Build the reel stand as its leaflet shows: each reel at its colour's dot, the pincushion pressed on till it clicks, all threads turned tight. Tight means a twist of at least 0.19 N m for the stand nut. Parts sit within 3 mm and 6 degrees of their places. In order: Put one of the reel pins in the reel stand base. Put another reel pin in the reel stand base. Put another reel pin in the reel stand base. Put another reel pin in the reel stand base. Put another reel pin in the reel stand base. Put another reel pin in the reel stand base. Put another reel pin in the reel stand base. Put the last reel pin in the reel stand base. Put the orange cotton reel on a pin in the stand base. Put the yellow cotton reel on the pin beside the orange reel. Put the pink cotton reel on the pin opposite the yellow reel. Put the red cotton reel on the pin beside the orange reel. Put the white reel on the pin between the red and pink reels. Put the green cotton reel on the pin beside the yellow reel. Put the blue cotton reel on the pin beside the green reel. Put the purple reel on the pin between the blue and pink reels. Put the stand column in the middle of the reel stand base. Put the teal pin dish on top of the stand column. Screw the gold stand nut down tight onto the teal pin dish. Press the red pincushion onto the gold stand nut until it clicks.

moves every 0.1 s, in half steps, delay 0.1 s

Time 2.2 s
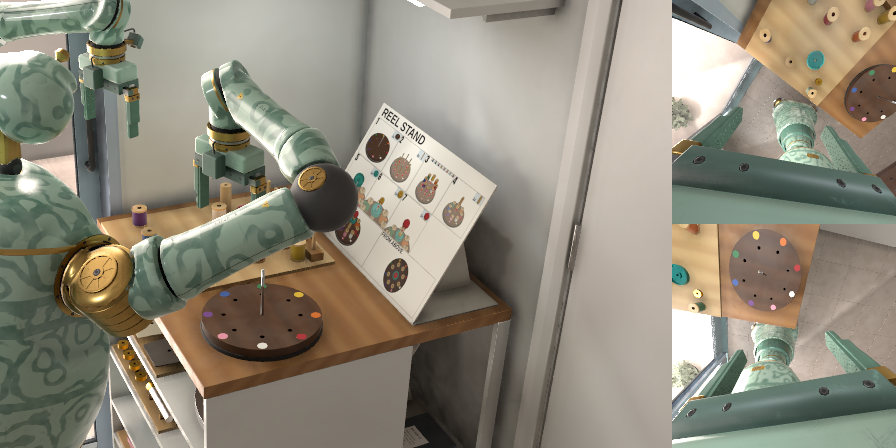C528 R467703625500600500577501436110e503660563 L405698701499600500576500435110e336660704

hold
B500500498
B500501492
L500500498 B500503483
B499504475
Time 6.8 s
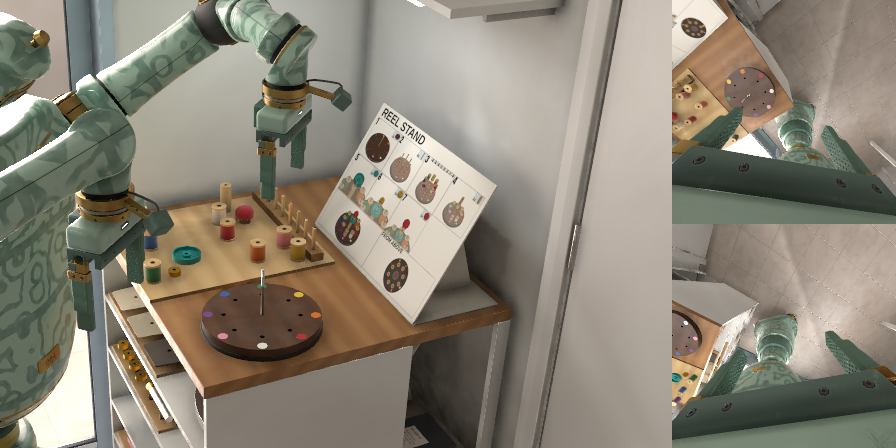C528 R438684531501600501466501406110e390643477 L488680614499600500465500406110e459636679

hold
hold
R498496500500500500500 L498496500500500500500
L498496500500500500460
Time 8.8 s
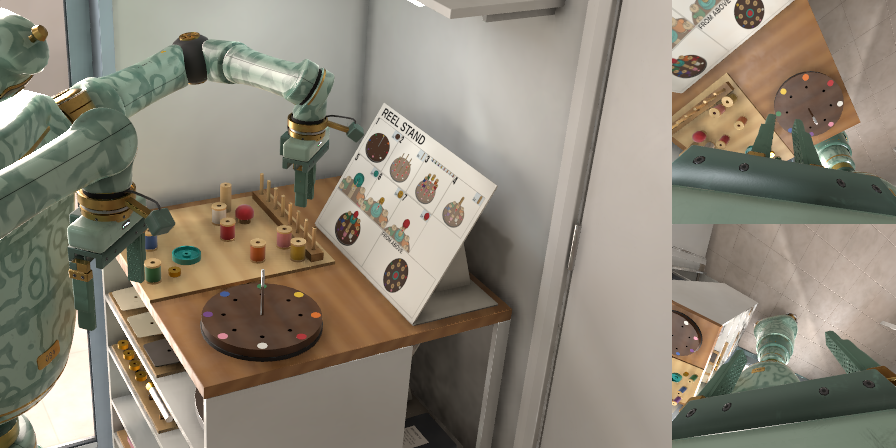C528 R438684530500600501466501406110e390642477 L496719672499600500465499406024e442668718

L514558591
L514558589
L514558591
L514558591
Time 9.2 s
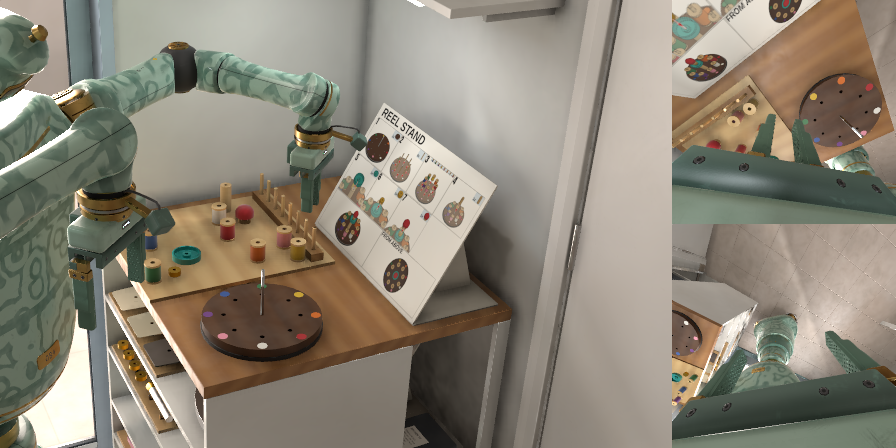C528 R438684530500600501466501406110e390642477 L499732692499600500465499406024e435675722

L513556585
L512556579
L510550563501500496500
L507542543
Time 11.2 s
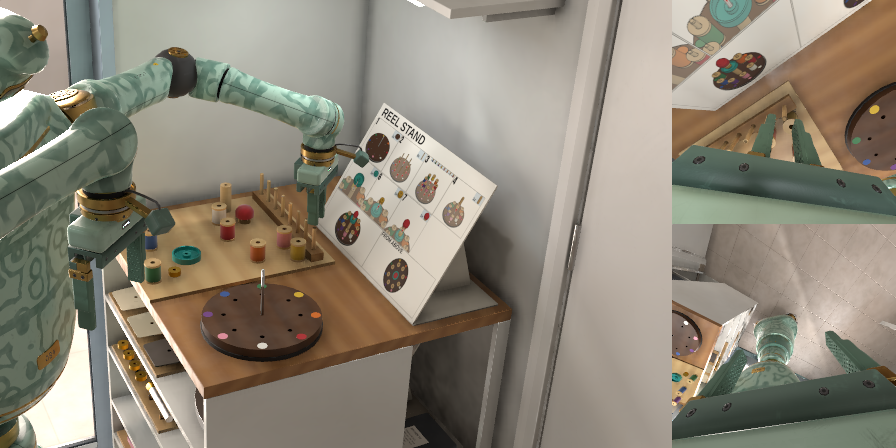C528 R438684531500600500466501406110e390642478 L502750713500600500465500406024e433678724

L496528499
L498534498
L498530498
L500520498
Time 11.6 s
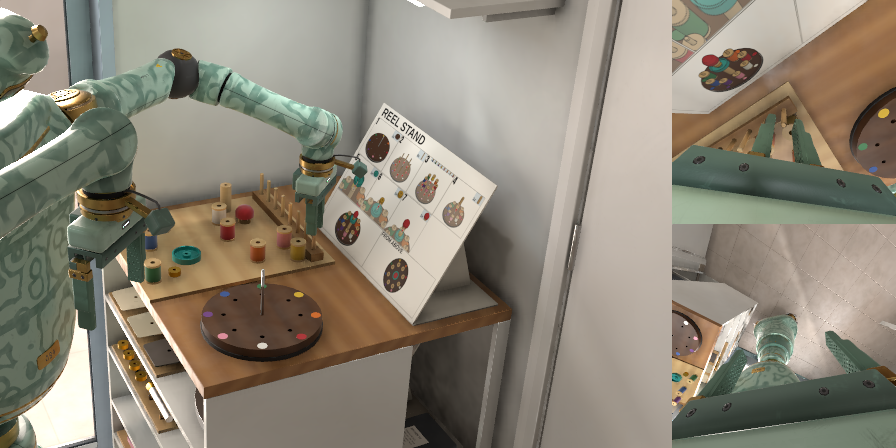C528 R438684531500600500466501406110e390642478 L501756713500600500465500406024e434678723

L500510500
hold
hold
L498498500500500500476
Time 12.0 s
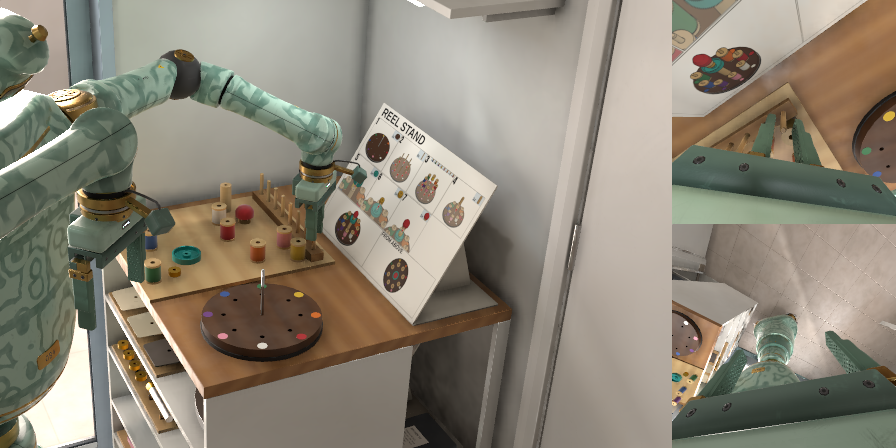C528 R438684530500600500466501406110e390642478 L501758713500600500465500406024e434679723

hold
hold
hold
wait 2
L500482500
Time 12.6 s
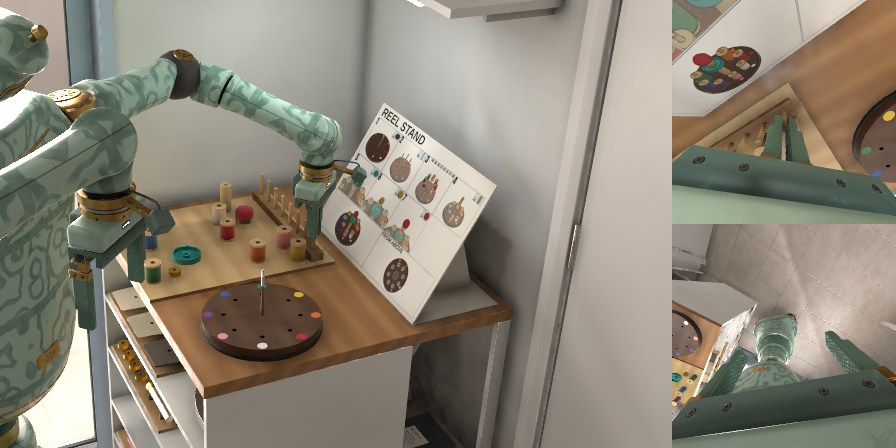C528 R438684531500600500466501406110e390642478 L501758713500600500465500406007e434679723

L500464498
L498448488
L496444474
L494458450
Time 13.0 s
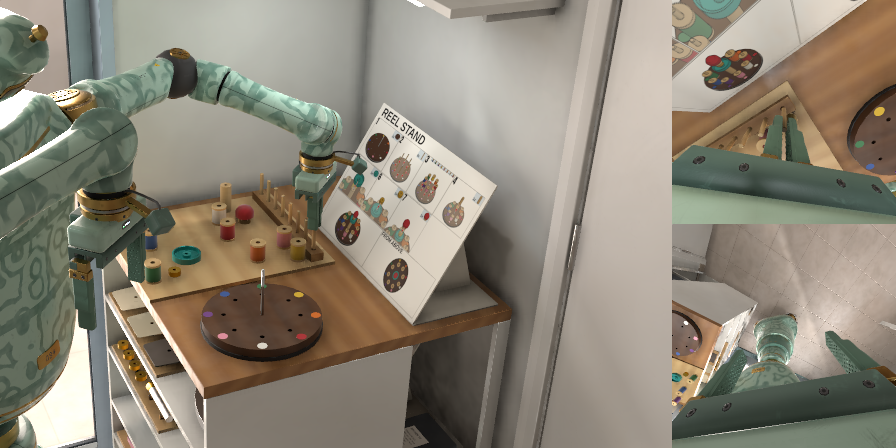C528 R438684531500600500466501406110e390642478 L501752712500600500465500406007e433678724

L492480424
L491494404
L490500396
L491502390
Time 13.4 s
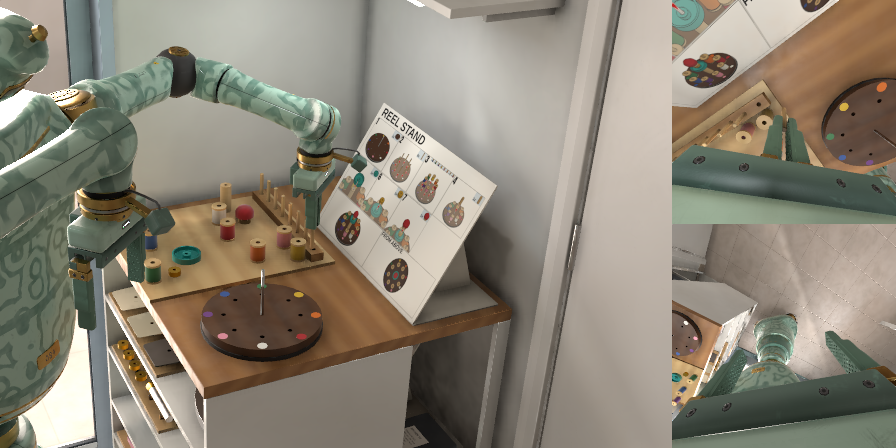C528 R438684531500600500466500406110e390642478 L500746698500600501465501406007e434677723

L489502388e545484475
L489502390
L491500390498500498500
L490506396
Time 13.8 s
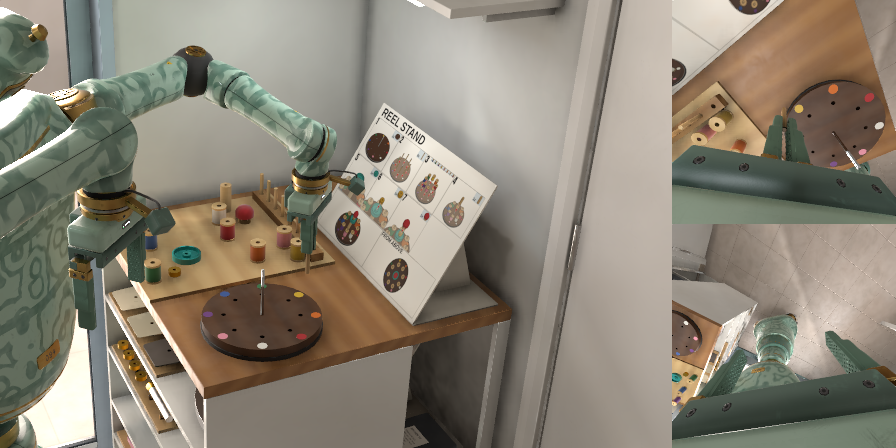C528 R438684531500600500466500406110e390642478 L498746675500600501465501406007e443675717

L492512408
L493520430
L495526456
L497520480
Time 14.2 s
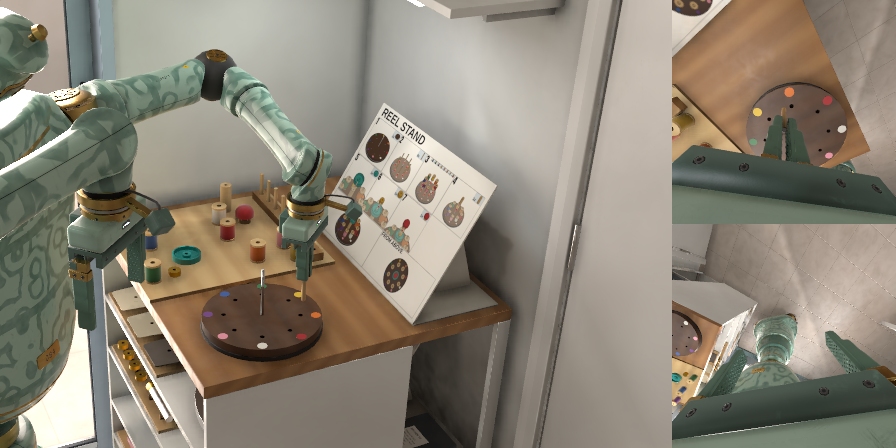C528 R438684530500600500466500406110e390642478 L497749655500600500465501406007e453673709

L499510494
L500504500
Le500494500
hold
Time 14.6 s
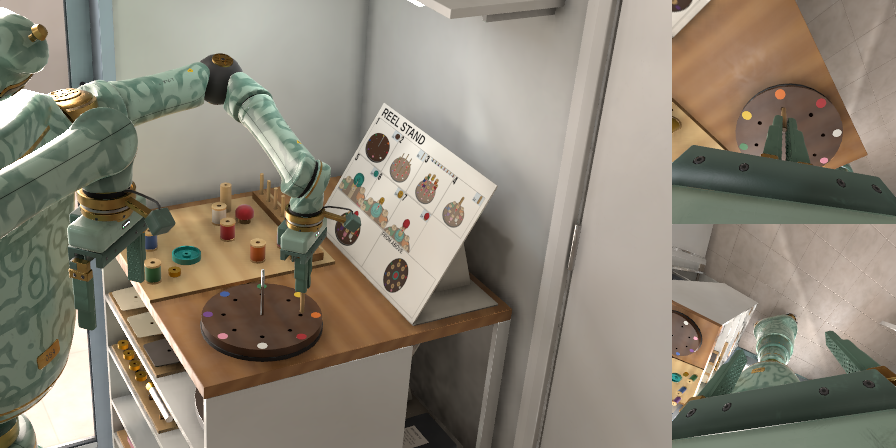C528 R438684531500600500466501406110e390642478 L496752653500600500465500406007e455674707

hold
hold
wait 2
L498500502
L494504503
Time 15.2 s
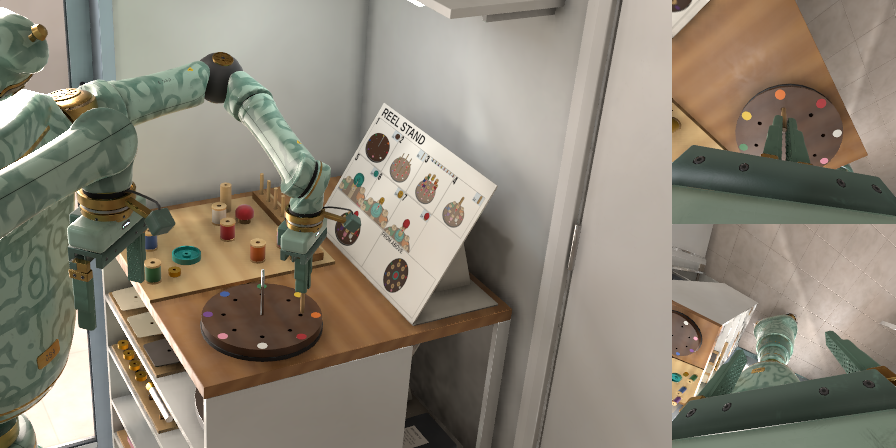C528 R438684530500600501466501406110e390642477 L497752653500600500465500406007e455673707

L494506503
L496508503
L498508500
L500510500
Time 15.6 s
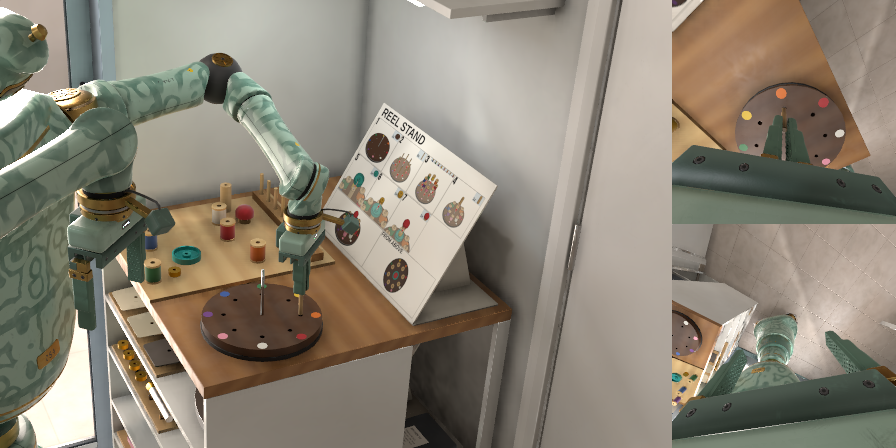C528 R438684530500600500466501406110e390642477 L496754653500600500465500406007e455674707

L500510500
L500508500
L498508500
L498508500
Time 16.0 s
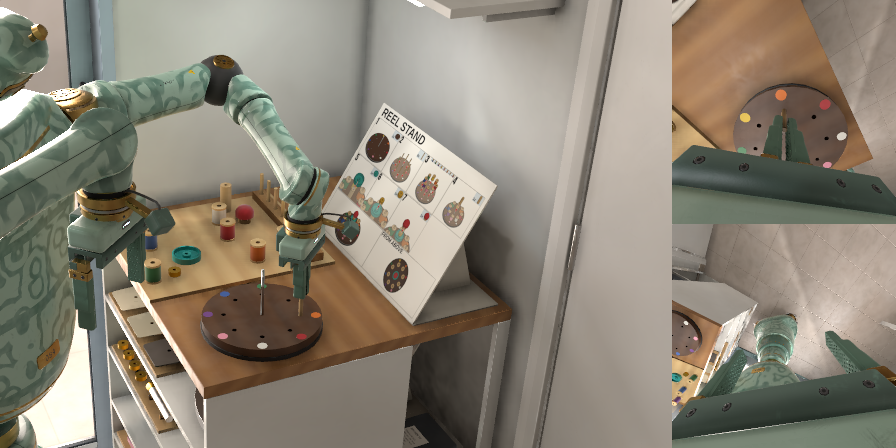C528 R438684530500600500466501406110e390642477 L496756653500600500465500406007e455674707

L498510500
L500510500
L500506500
hold
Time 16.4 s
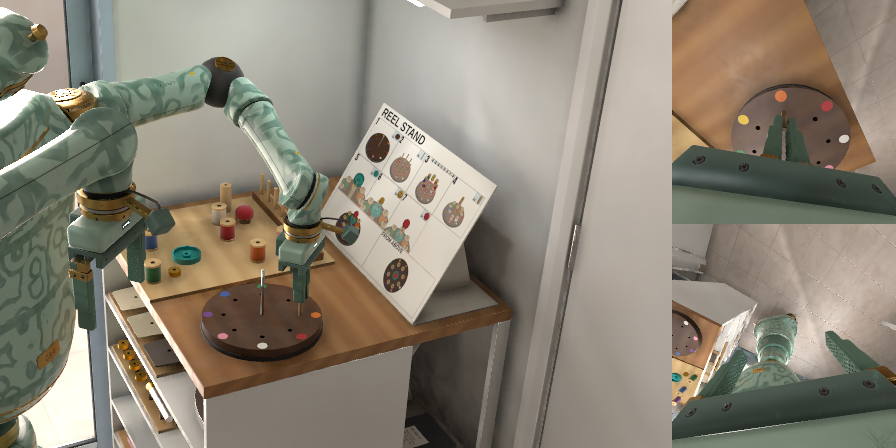C528 R438684530500600500466501406110e390642477 L496758653500600500466500406007e456675707

hold
L498500500
L498496500500500500510
L500496500500500500509
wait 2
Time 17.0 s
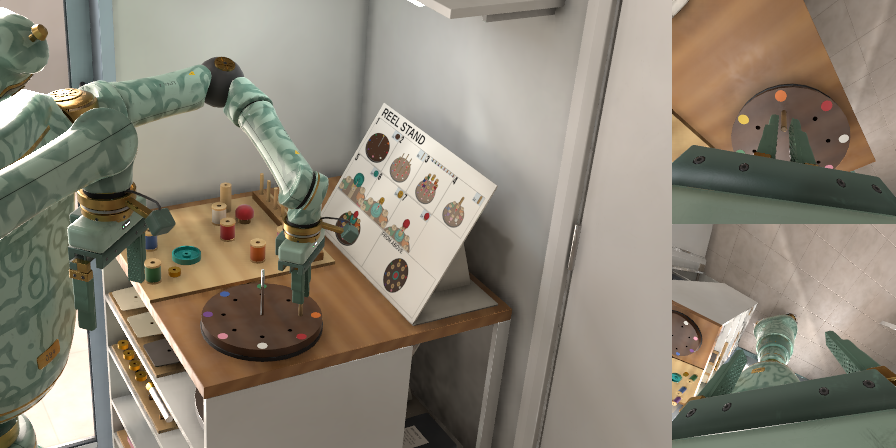C528 R438684530500600500466501406110e390642477 L496758653500600500465500406016e456675707

hold
hold
L498482500
L498462502
L499438506
